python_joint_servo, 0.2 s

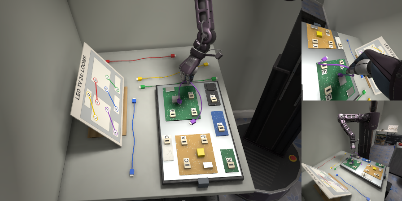R joints 26 97 -80 123 0 -36 103, 313 -400 201, 0 0 -100, 96 -27 0, 0, tips 15 36 106, 14 44 106, 5 37 59, -8 34 53, -18 33 48. Torso joints 880. Base. Camera 1019 -71 1040, -50 -38 -78, -55 83 -6
arm.servo_j([0.453, 1.686, -1.391, 2.140, 0.007, -0.624, 1.804])
arm.gripper.move(0.000)
arm.move_thumb(0.015, 0.036, 0.106)
arm.move_index(0.014, 0.044, 0.106)
arm.move_middle(0.005, 0.037, 0.059)
arm.move_ring(-0.008, 0.034, 0.053)
arm.move_little(-0.018, 0.033, 0.048)
torso.move(0.880)
base.move(0.000, 0.000, 0.000)

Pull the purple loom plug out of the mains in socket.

arm.servo_j([0.453, 1.689, -1.391, 2.145, 0.007, -0.625, 1.805])
arm.move_thumb(0.013, 0.044, 0.103)
arm.move_index(0.015, 0.039, 0.104)
